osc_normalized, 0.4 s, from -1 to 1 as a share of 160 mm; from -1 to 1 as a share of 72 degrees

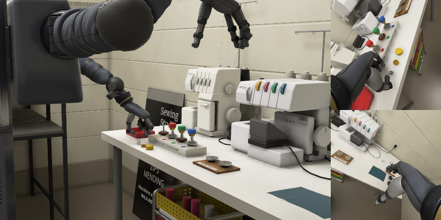R 380 -362 1138, 0 0 -100, 100 0 0, 96, tips 15 -12 123, 21 106 124, 4 106 125, -13 107 122, -28 104 102. L 450 320 776, 0 0 -100, -79 62 0, 18, tips 17 -24 107, 17 -70 108, 6 -43 74, -10 -41 65, -21 -40 58. Base. Camera -169 -1252 1134, 42 90 -15, 91 -42 1

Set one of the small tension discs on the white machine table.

[0.000, 0.000, 0.000, 0.000, 0.000, 0.000, -1.00, 0.000, 0.000, 0.000, 0.000, 0.000, 0.000, 0.000, 0.000, 0.000, 0.000, 0.000, 0.000, 0.000, 0.000, 0.000, 0.256, 0.001, 0.361, -0.006, -0.001, 0.107, 0.63, 0.000, 0.000, 0.000, 0.000, 0.000, 0.000, 0.000, 0.000, 0.000, 0.000, 0.000, 0.000, -0.003, 0.006, 0.006, 0.000, 0.000, 0.000]
